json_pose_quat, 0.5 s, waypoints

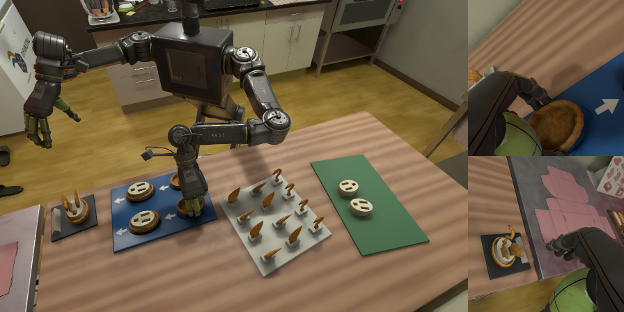R 548 -184 251, 0 0 -100, 100 0 0, 96, tips 15 -12 123, 21 106 124, 4 106 125, -13 107 122, -28 104 102. L 546 194 50, 1 -1 -100, -78 -63 0, 58, tips 16 -9 125, 24 -82 126, 6 -82 125, -11 -43 56, -22 -42 51. Base. Camera 912 444 728, -65 -19 -73, -30 95 2
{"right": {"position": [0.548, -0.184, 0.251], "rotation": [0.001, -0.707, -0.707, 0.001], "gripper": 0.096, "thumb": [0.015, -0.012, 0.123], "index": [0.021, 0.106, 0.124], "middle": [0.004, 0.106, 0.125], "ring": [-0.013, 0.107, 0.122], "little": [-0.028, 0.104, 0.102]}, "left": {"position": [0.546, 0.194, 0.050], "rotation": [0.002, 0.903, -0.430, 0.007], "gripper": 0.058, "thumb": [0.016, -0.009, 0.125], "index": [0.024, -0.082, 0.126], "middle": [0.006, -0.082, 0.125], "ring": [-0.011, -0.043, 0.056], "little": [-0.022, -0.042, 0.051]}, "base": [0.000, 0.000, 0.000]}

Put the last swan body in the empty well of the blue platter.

{"right": {"rotation": [0.000, -0.707, -0.707, 0.001]}, "left": {"position": [0.547, 0.196, 0.040], "rotation": [0.001, 0.903, -0.430, 0.013], "gripper": 0.044, "thumb": [0.017, -0.018, 0.125], "index": [0.024, -0.078, 0.125], "middle": [0.006, -0.078, 0.125]}}
